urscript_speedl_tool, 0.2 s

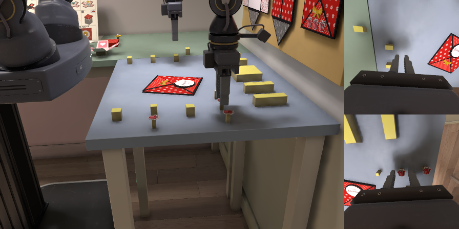R 111 277 676, 0 100 0, 6 0 -100, 35. L 2 211 1098, 0 100 0, 6 0 -100, 14. Camera 313, -2 43 90, 100 4 0

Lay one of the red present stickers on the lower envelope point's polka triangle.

speedl(in_tool([-0.002, 0.000, -0.001, 0.01, -0.02, -0.01]), a=5) # right
rq_move(210) # right
speedl(in_tool([0.000, 0.000, 0.000, 0.00, 0.00, 0.00]), a=5) # left
rq_move(223) # left
